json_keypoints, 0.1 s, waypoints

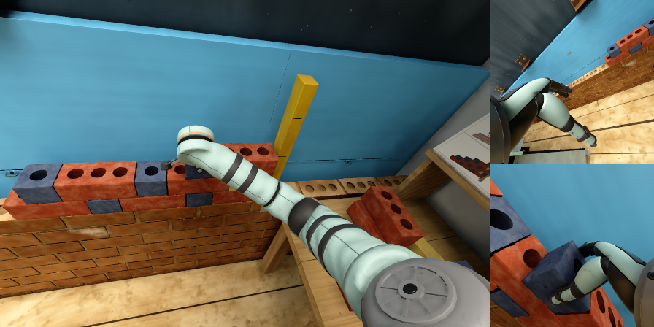R 637 -289 768, 8 -23 -97, 92 -37 16, 81, tips 12 -4 104, 18 92 100, 4 89 106. L 319 457 1119, 0 0 -100, -100 0 0, 81, tips 13 10 103, 18 -89 104, 3 -90 105. Base. Head -37 32. Camera 208 -54 1245, 50 -51 -70, -58 -80 17
{"right": {"points": [627.4, -261.2, 884.4, 591.0, -270.5, 759.8, 683.1, -307.3, 776.3], "thumb": [12.1, -4.4, 104.2], "index": [18.0, 92.0, 99.9], "middle": [3.9, 89.2, 105.8]}, "left": {"points": [318.4, 456.5, 1239.3, 268.3, 457.0, 1119.2, 368.9, 456.8, 1119.4], "thumb": [12.7, 10.3, 103.3], "index": [17.8, -89.0, 104.3], "middle": [3.5, -89.5, 105.2]}, "base": [0.0, 0.0, 0.000], "head": [-0.647, 0.560]}

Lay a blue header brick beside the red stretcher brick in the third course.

{"right": {"points": [627.3, -261.0, 884.3, 596.6, -272.7, 760.8, 677.5, -305.1, 775.3], "thumb": [12.1, 3.6, 106.2], "index": [18.0, 89.0, 101.9], "middle": [3.9, 84.2, 106.8]}, "left": {"points": [318.9, 457.5, 1239.0, 268.5, 457.6, 1119.0, 369.1, 457.5, 1119.0]}, "base": [-0.7, -0.8, 0.000], "head": [-0.665, 0.569]}
